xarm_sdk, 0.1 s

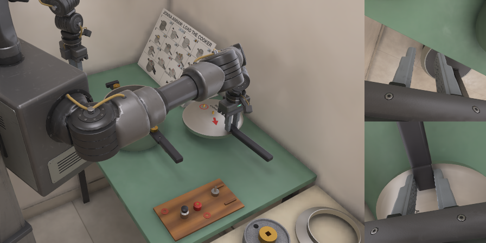R 665 -270 100, 0 -1 -100, -97 26 0, 26. L 440 299 198, 0 0 -100, -7 -100 0, 28. Base. Camera -327 -790 988, 63 47 -62, 62 -78 3
right.set_servo_cartesian([664.8, -270.4, 100.5, -179.8, -0.6, -104.8])
right.set_gripper_position(198)
left.set_servo_cartesian([439.6, 299.3, 197.7, -179.8, 0.2, -4.0])
left.set_gripper_position(220)
base.move(0.0, 0.0, 0.0)

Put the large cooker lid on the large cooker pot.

right.set_servo_cartesian([657.7, -259.6, 155.0, -180.3, -0.2, -101.3])
right.set_gripper_position(0)
left.set_servo_cartesian([439.2, 299.7, 197.5, -179.8, 0.2, -4.0])
base.move(0.1, 0.0, 0.0)
